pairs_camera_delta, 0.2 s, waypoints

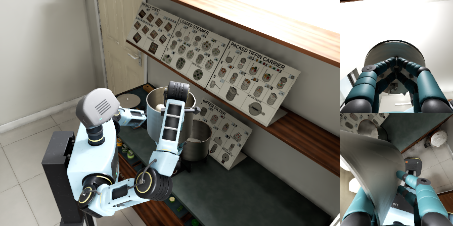R 13 55 1073, -6 56 83, 6 83 -56, 0, tips 18 -7 129, 19 7 131, -19 8 131, -19 -5 130. L 22 98 1271, 4 -79 -61, -71 -46 54, 0, tips 19 7 130, 19 -7 131, -19 -7 130, -19 7 130. Base. Camera 1317, 5 -78 -62

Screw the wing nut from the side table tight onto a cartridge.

R: position x=-1 y=-3 z=-3 rotation rx=+2.2 ry=+0.0 rz=+0.2 thumb thumb_x=+0 thumb_y=+26 thumb_z=-18 index index_x=+0 index_y=-41 index_z=-35 middle middle_x=+0 middle_y=-40 middle_z=-34 ring ring_x=+0 ring_y=+38 ring_z=-34 | L: position x=+6 y=-9 z=+0 rotation rx=-0.3 ry=-0.1 rz=+0.1 grip=+1 thumb thumb_x=+0 thumb_y=-15 thumb_z=-7 index index_x=+0 index_y=+22 index_z=-13 middle middle_x=+0 middle_y=+21 middle_z=-12 ring ring_x=+0 ring_y=-21 ring_z=-12 | base forward=+0 left=+0 turn_left=+0.0
